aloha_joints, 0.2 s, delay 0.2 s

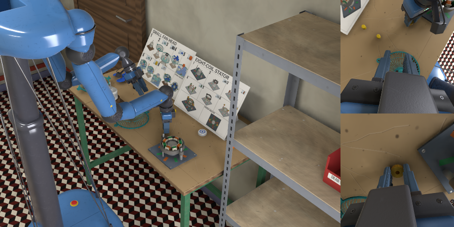R joints -3 12 79 0 -91 33, 513 -192 25, 0 1 -100, -50 -87 -1, 27. L joints -18 8 106 25 -91 -45, 496 -19 176, 20 -51 -84, -93 -36 0, 30. Torso joints 758. Base. Camera -590 -1649 1403, 50 65 -57, 79 -61 0
[-0.314, 0.135, 1.854, 0.442, -1.596, -0.793, 0.32, -0.051, 0.217, 1.383, 0.005, -1.597, 0.575, 0.29, 0.758, 0.000, 0.000, 0.000]

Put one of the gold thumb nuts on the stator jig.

[-0.314, 0.135, 1.855, 0.442, -1.596, -0.792, 0.32, -0.032, 0.199, 1.579, 0.007, -1.784, 0.498, 0.00, 0.758, 0.000, 0.000, 0.000]
